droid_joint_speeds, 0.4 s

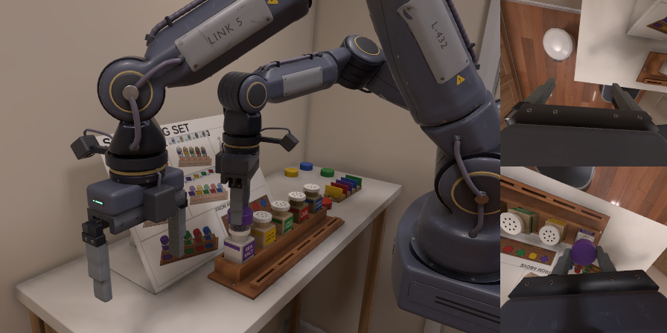R joints -36 79 39 51 -51 81 -129, 428 252 130, -1 0 -100, -36 93 0, 47. L joints 8 28 -42 88 4 57 -46, 398 516 157, 0 0 -100, 0 -100 0, 110. Torso joints 578. Base. Camera 59 808 427, 51 -81 -29, -84 -54 3

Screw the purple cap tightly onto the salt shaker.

[0.00, 0.03, -0.01, 0.00, -0.01, -0.03, 0.00, 0.66, 0.00, 0.00, 0.00, 0.00, 0.00, 0.00, 0.00, 0.00, 0.000, 0.000, 0.000, 0.000]
